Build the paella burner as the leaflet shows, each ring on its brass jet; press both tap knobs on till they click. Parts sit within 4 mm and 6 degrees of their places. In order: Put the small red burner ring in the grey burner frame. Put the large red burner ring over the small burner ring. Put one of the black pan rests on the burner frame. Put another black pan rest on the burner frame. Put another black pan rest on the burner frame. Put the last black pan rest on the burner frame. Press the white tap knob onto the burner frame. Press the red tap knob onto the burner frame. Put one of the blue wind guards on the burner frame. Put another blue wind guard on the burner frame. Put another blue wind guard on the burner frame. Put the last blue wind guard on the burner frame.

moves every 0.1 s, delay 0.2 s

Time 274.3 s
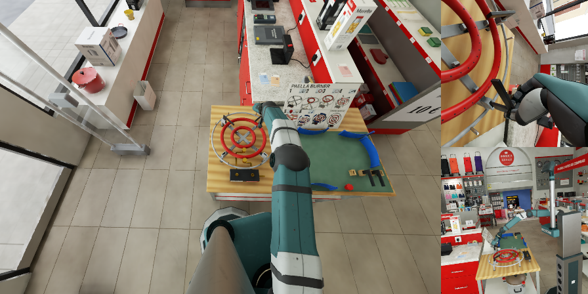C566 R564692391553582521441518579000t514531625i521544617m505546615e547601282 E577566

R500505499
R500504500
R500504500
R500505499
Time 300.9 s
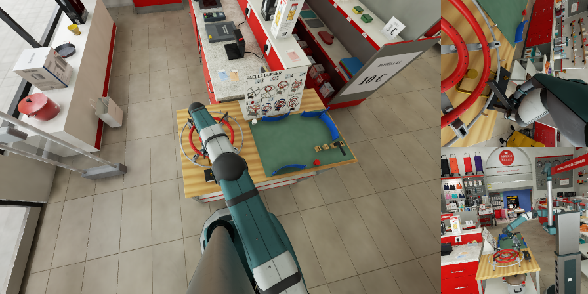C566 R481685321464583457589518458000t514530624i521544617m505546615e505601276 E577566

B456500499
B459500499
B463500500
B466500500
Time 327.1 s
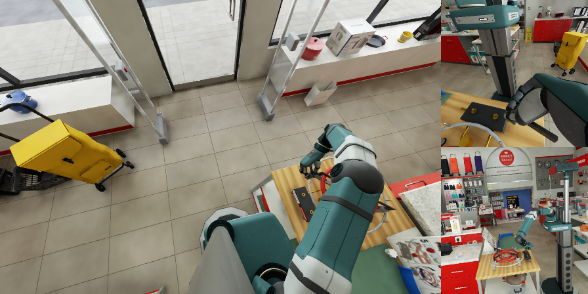C566 R609683291525574438403518483000t514529625i520543616m505543615e584594268 E577566

hold
R511501491500503500500
R522502482501506501500
R531503474501508501500
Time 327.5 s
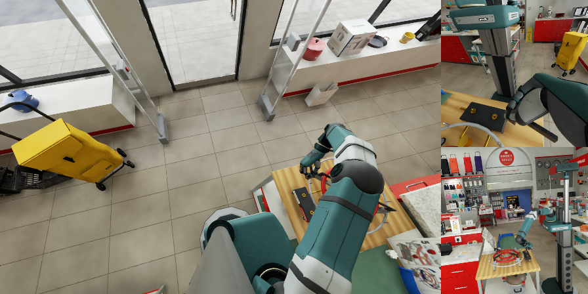C566 R611683289523574437403518485000t514529625i520543616m505543615e585594267 E577566

R535504469501510501500
R535504466501511501500
R533504465501510501500
R530504464501510501500
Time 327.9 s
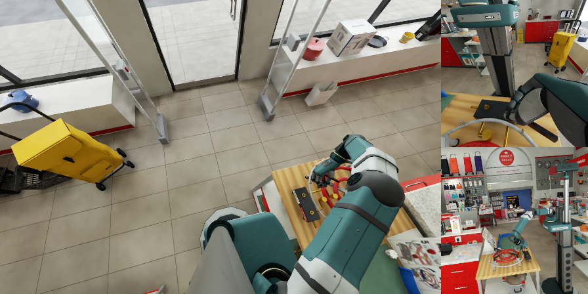C566 R623685278514575436401516497000t514529625i520543616m505543615e592595261 E577566

R528504463501510501500
R527504462501510501500
R525504461501510501500
R523504459501510501500
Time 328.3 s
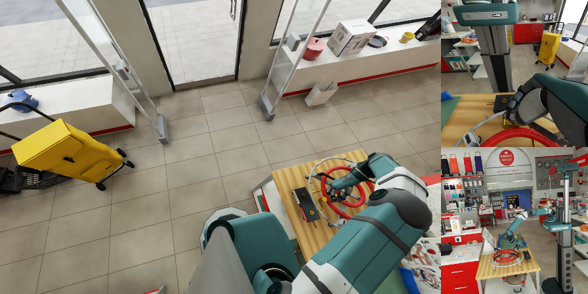C566 R636687262503576436402514513000t514529625i520543616m505543615e603597250 E577566

R521504460501510501500
R516503468501508500500
R510502477500506500500
R504501489500503500500
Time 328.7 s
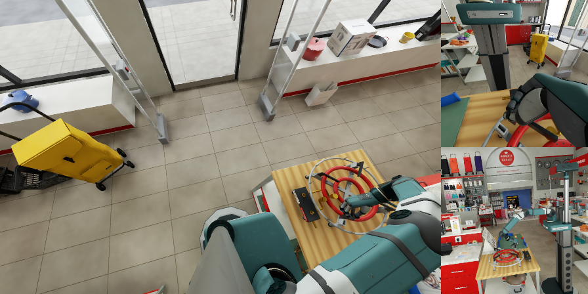C566 R646689244491577437405512528000t514529625i520543616m505543615e612599238 E577566

hold
hold
hold
R500499500
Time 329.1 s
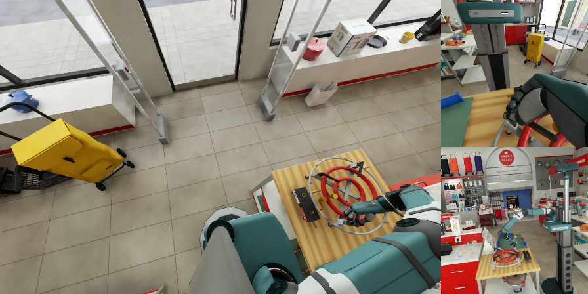C566 R648690239489577438406512532000t514529625i520543616m505543615e614599233 E577566

hold
R500499500
hold
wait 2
R500500500
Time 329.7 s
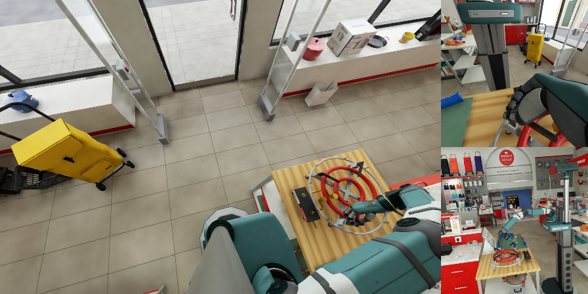C566 R648690239489577438406512532000t514529625i520543616m505543615e614599234 E577566

R500503500500501499500
R500505500
R500505499
R500505500
R500505500
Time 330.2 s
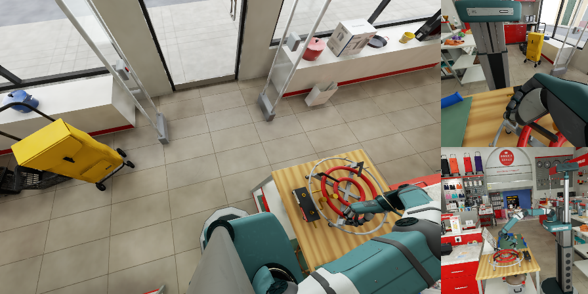C566 R648691239489577438406513532000t514529625i520543616m505543615e614600234 E577566

R500505500
R500505500
R500505500
R500505500
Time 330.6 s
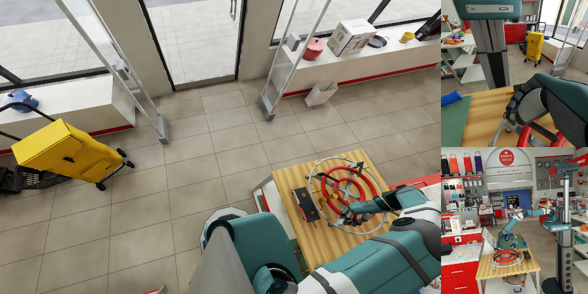C566 R648694239489577438406513532000t514529625i520543616m505543615e615602234 E577566

R500505500
R500505500
R500505500
R500505500
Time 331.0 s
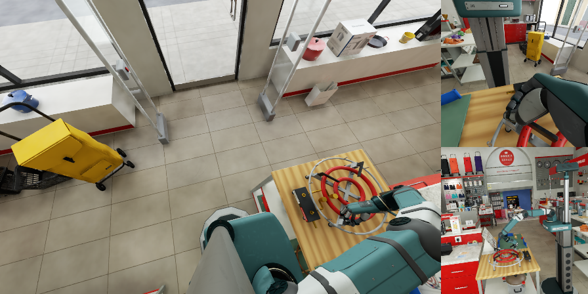C566 R648696239489577438406513532000t514529625i520543616m505543615e615604234 E577566

R500505500
R500504500
R500505500
R500505500
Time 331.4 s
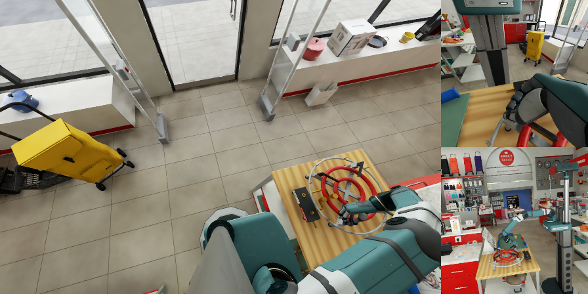C566 R648698239489577438406513532000t514529625i520543616m505543615e615606234 E577566

R500504500
hold
hold
Rt501505499i500498501m500500499
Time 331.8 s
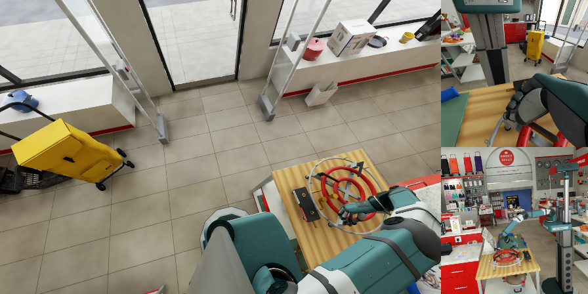C566 R648700239489577437406513532000t514529625i520543615m505543614e615608234 E577566

Rt502476499i500496501
Rt503474499i500494500
Rt503475498
Rt499490499i500496497
Rt497500500i501499497m500500501
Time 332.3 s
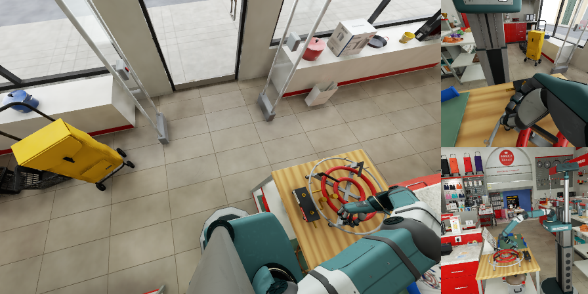C566 R648700239489577437406513532014t517512625i520541617m505543613e615608234 E577566

R502501498t497505500i501503499
Rt498505500i501504499
Ri501502499
Ri500500499
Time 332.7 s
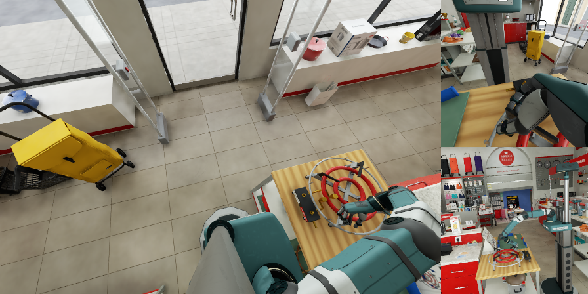C566 R648700239489577438406513532022t515505624i521543616m505543614e615608234 E577566

R500499500i499497499m500499499
Ri499494500
Ri499494499
R498498501500500500500i500499499
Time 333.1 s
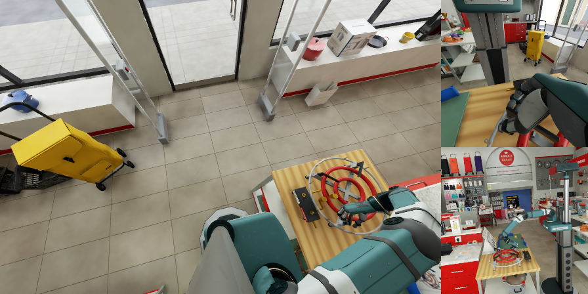C566 R648700239489577438406513532021t514507624i521543615m505543614e615608234 E577566

R497495501t500499500i500503499m500502501
R497489501499500500500t500496499i501506500m499504501
R497482501t500493499i503518505m498519506
R498473501t501498500i502526508m498524508
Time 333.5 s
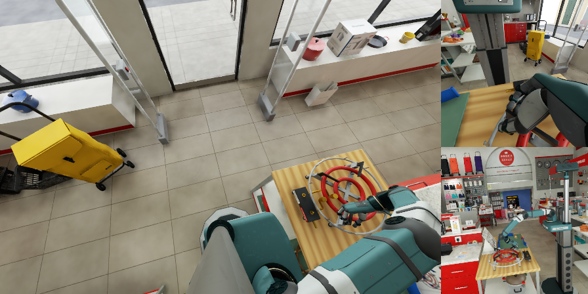C566 R647699240490577437406513532020t514507624i521542615m505543614e615606234 E577566

R499467503500500498500t501506501i501526508m499527508
R500469517500501490500t501510501i498519505m501519506
R500476535500502482500i498511502m501512503
R499488551502503476500t500505500i498506500m501506501
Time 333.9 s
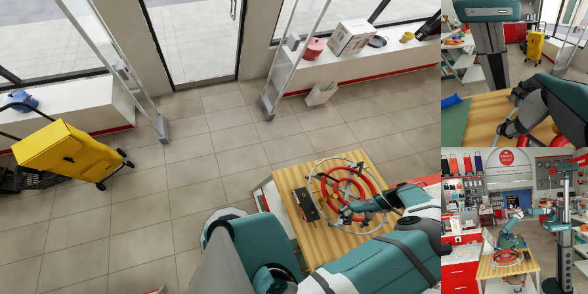C566 R646686242492577437407517532050t515506624i524571624m502571623e611591236 E577566

R498498560505505473500i499503500
R497502563508506473500
R495502563511506474500i500501500
R493502561513506477500
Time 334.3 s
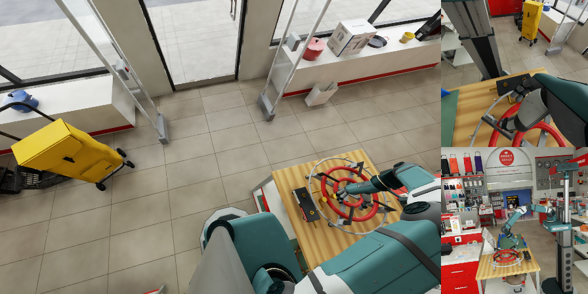C566 R646682265517578440421548539052t515513625i521579625m504580625e601579245 E577566

R491502561515507479500
R488503562517507481500
R484503561518506484500
R480502560519506486500
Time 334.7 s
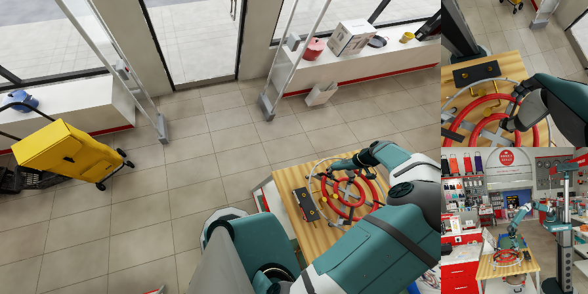C566 R644683290536579451442560555052t515513625i521580625m504580625e593574251 E577566

R477502560520506488500
R473502559521506490500
R469503558522505492500
R466503557522504494500
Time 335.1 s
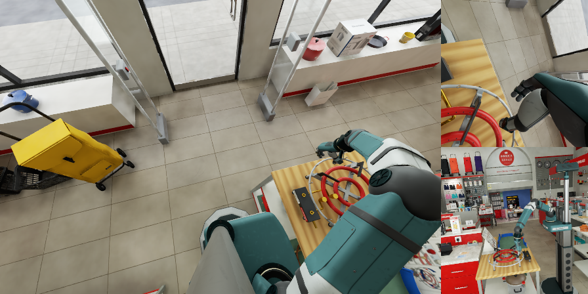C566 R637684317549581469461553575052t515513625i521580625m504580625e583572258 E577566

R463503554522504496500
R459503552523503498500
R457503548523502499500
R463503537519501500500
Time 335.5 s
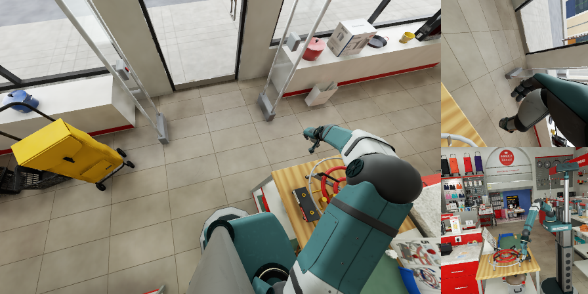C566 R623685342555583491471529591052t515513625i521580625m504580625e574573264 E577566

R472502526514501501500
R484502514508500501500
hold
hold
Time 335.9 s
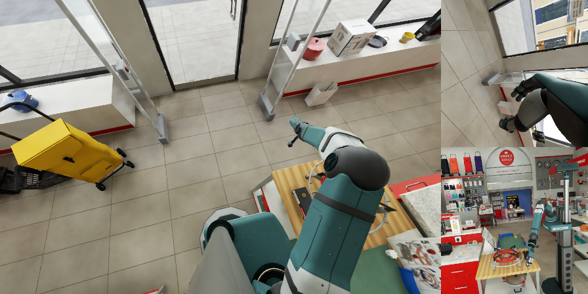C566 R608686360555583513474502596052t515513625i521580625m504580625e567576269 E577566

hold
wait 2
R500500500
hold
hold
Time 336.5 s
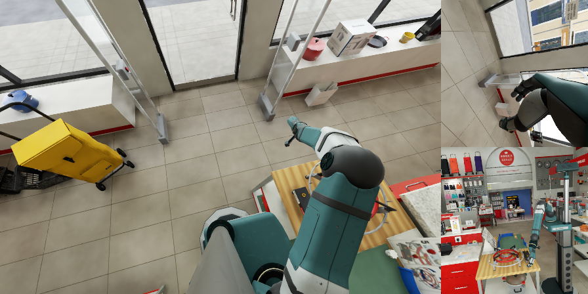C566 R607686361555582515473500596052t515513625i521580625m504580625e567576270 E577566

B500500499
B500500495
B500500487
R501500499 B500500479
B500500473
R501500499 B500500467
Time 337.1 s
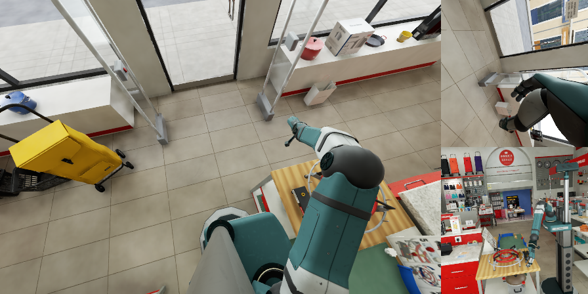C566 R607686361555582515473500596052t515513625i521580625m504580625e567576270 E577566

B500500460
B500500454
R501500500 B500500449
B500500444
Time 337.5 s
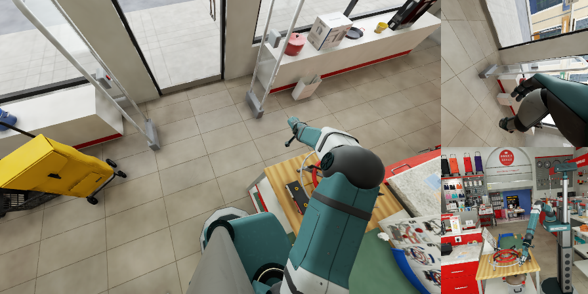C566 R607686361555582515473500596052t515513625i521580625m504580625e568576269 E577566

B500500439
R501500499501500500500 B500500435
B500500430
R500499499500500500500 B500500426
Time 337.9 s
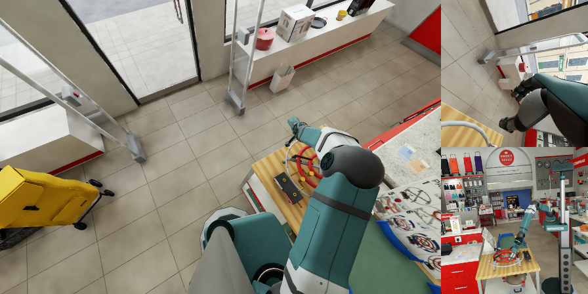C566 R607686361555582515473500596052t515513625i521580625m504580625e567577270 E577566

R500499499 B500500424
B500500421
B500500419
B500500418
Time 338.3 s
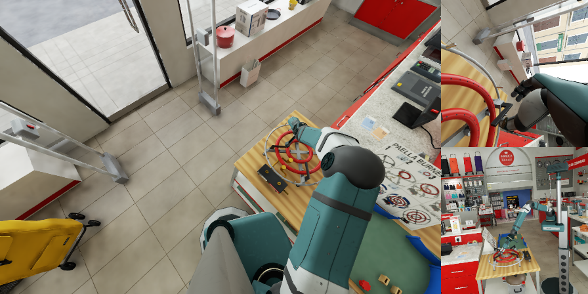C566 R608686361555582515474500596052t515513625i521580625m504580625e567576270 E577566

R501500500 B500500417
B500500417
B500500416
B500500417
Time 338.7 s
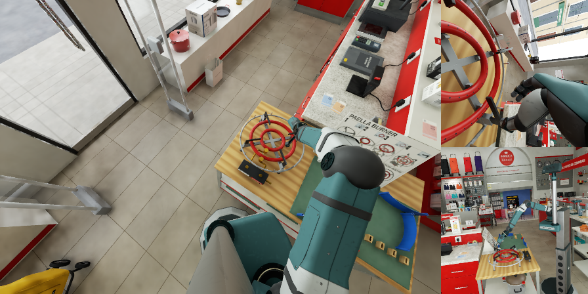C566 R608686361555582515474500596052t515513625i521580625m504580625e567577270 E577566

B500500419
B500500420
B500500422
B500500427
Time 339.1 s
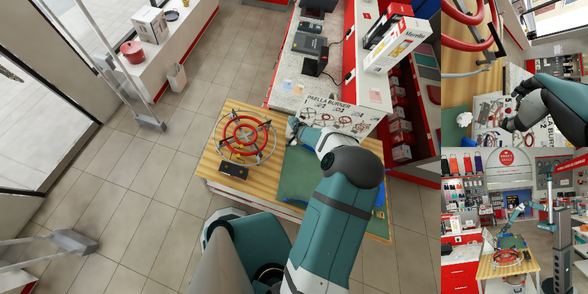C566 R608686361555582515474500596052t515513625i521580625m504580625e567577270 E577566

B500500430
B500500434
B500500438
B500500443
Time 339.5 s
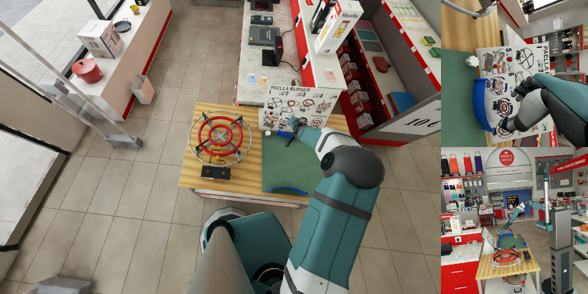C566 R608686361555582515474500596052t515513625i521580625m504580625e567577270 E577566

R499500500 B500500449
B500500454
B500500460
B500500467
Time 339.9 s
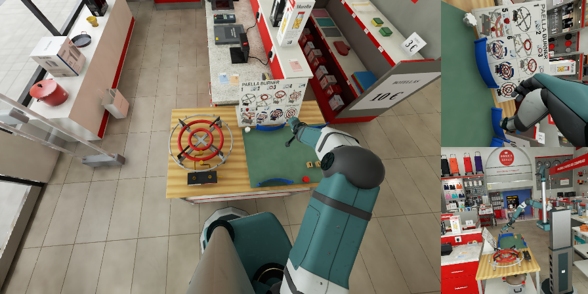C566 R607686361555582515474500596052t515513625i521580625m504580625e567577270 E577566

R500499500 B500500473
R499499500 B500500480
B500500486
R499500500 B500500493
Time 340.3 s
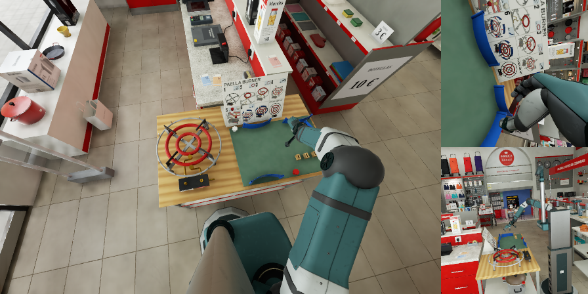C566 R607686361555582515474500596052t515513625i521580625m504580625e567577270 E577566

B504500498
B514500501
B528500501
B540500501
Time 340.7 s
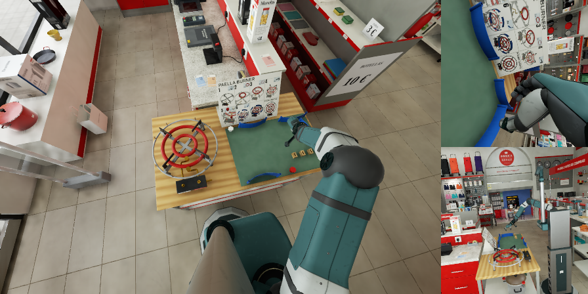C566 R607686361555582515473500596052t515513625i521580625m504580625e567577270 E577566

B550500501
B557500501
B560500501
B560500500
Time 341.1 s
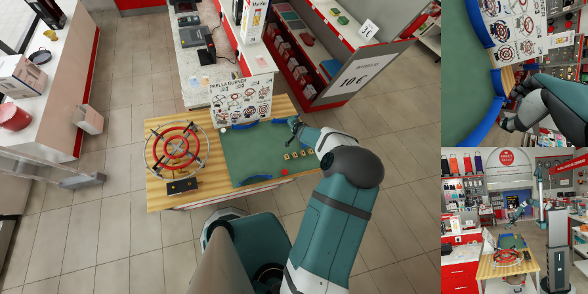C566 R607686361555582515473500596052t515513625i521580625m504580625e567577270 E577566

B556500500
B549500500
B540500500
B528500500
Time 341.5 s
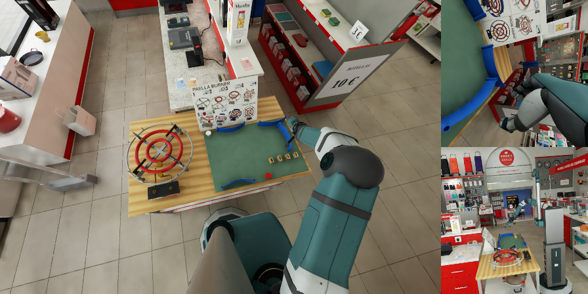C566 R607686361555582515473500596052t515513625i521580625m504580625e566577270 E577566

B513500501
B503500504
B499500512
B499500524
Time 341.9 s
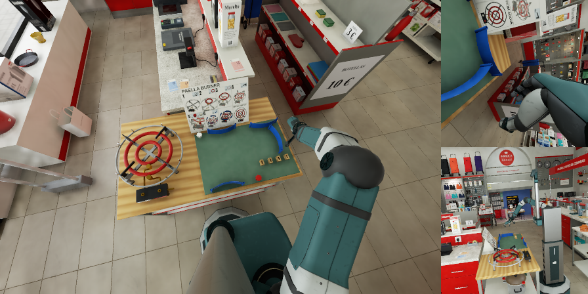C566 R606687361555582515473500596052t515513625i521580625m504580625e565577270 E577566

R501500500 B500500536
B500500546
R498500500 B500500555
R498500500 B500500562
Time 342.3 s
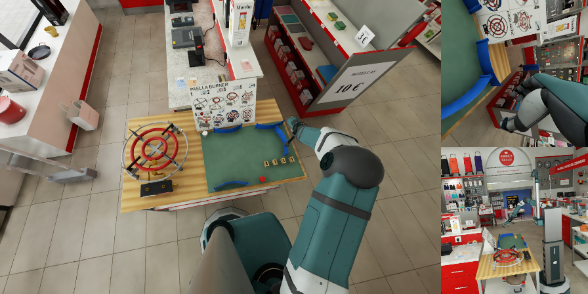C566 R607686361555582515473500596052t515513625i521580625m504580625e564577271 E577566

B500500568
R500500500500500500500 B500500573
B500500577
R499499500 B500500579
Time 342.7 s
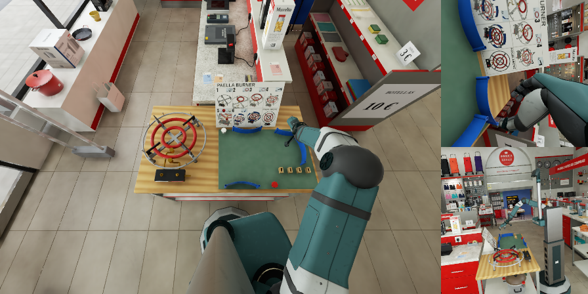C566 R606686361555582515473500596052t515513625i521580625m504580625e564577271 E577566

B500500577
B500500575
B500500570
B500500565
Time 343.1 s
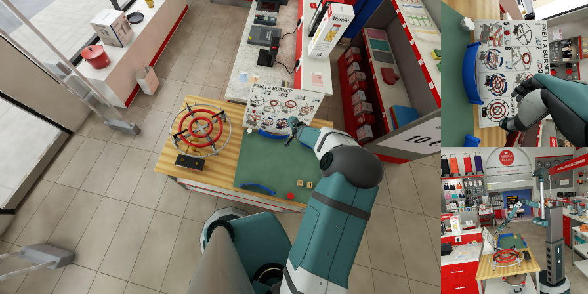C566 R606686361555582515473500596052t515513625i521580625m504580625e564577271 E577566

B500500558
B500500550
R501500499 B500500541
B500500530
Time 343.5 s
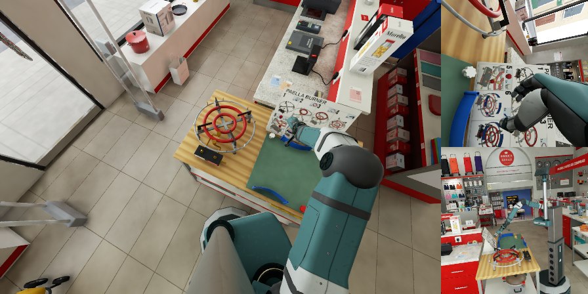C566 R606686361555582515473500596052t515513625i521580625m504580625e566577270 E577566

R501500500 B500500518
R501500500 B500500508
R501500499
hold
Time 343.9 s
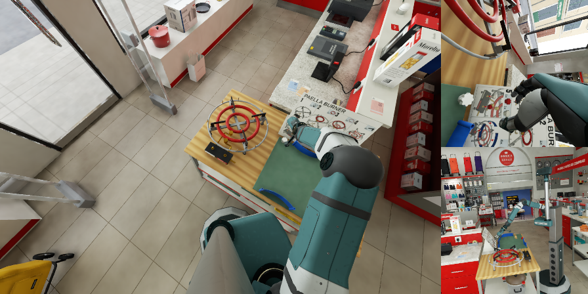C566 R607686361555582515473500596052t515513625i521580625m504580625e567577270 E577566

hold
hold
R500511499
R499523498
